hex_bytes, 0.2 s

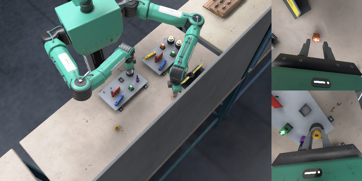R -123 1474 947, -1 100 -1, -27 0 96, 27. L 152 1494 800, 0 100 0, 13 0 -99, 38. Camera 2420, -5 88 48, 100 6 0

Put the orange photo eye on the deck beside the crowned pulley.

8017FA8007F77FAD5FCF3800800800800800800A68
